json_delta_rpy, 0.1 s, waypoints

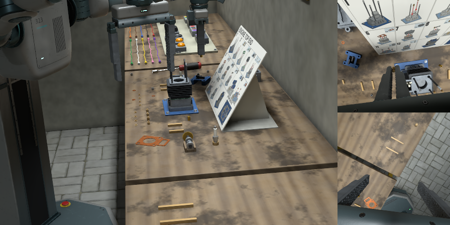R 732 -404 348, 0 0 -100, -64 -77 0, 128. L 560 342 191, 0 0 -100, 50 -86 0, 9. Base. Camera 1372 -1529 734, -43 83 -36, 90 44 -6

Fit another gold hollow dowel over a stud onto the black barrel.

{"right": {"position": {"x": -0.1, "y": -0.6, "z": 0.0}, "rotation": {"roll": 0.0, "pitch": 0.0, "yaw": 0.5}}, "left": {"position": {"x": 2.6, "y": -125.9, "z": 33.7}, "rotation": {"roll": -0.2, "pitch": 0.2, "yaw": 0.0}, "grip": 0.00}}
